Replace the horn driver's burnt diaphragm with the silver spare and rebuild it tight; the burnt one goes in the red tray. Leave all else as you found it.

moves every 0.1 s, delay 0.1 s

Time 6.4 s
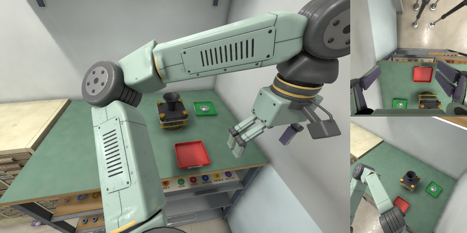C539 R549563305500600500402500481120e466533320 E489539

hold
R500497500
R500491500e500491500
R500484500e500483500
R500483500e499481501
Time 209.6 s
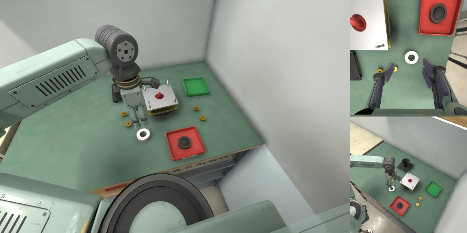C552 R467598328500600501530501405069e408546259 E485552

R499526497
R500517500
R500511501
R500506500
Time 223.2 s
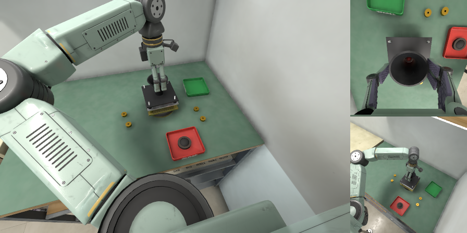C552 R482586368500600500530500405091e426540299 E485552

hold
hold
R500498500
R500491500
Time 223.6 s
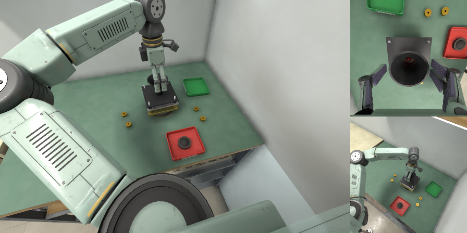C552 R482586368500600500530500405101e426540299 E485552

R501481500500500500487
R507467498500501500500
R515459494500501500474
R530470488500501500500
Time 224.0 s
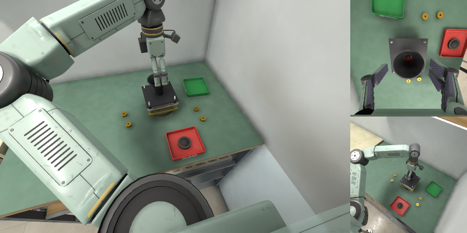C552 R484576368500600500529500404092e427537299 E485552

R542490483500502500473
R549508481
R549517480499502500477e513503517
R548521480e513507519
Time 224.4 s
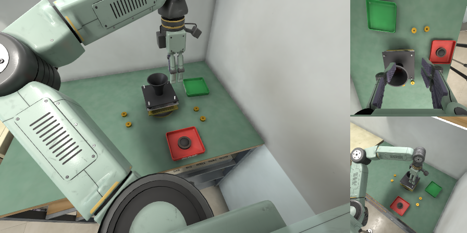C552 R503574360500600500527500404055e435531304 E485552

R547522481500501499483e514511522
R545525482500502499500e516511523
R543529483e517510522
R536537485500502500500e515514521
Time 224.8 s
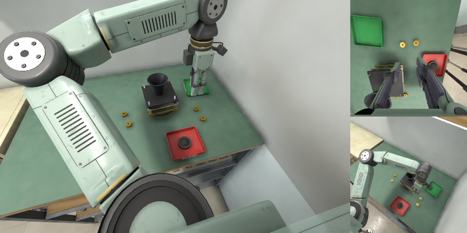C552 R522585352500600500525500403038e441535313 E485552

R528544488e511529523
R518548493500502499500e505536520
R509546497
R503535499
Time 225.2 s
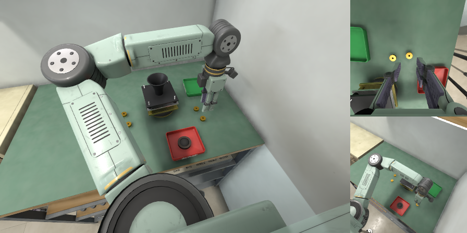C552 R530601348500600500523500403038e445544320 E485552

R501522499
R500513500
R499508500
R499504500
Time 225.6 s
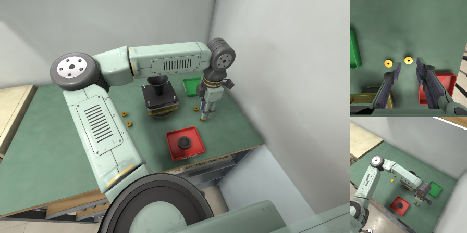C552 R531610348500600500523500403038e444550321 E485552

R500501500
hold
hold
R500513500
R500525500
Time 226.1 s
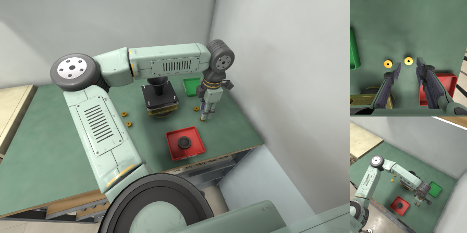C552 R531611348500600500523500403038e444550321 E485552

R500526500
R500519500500500500477
R500510500
R500505500
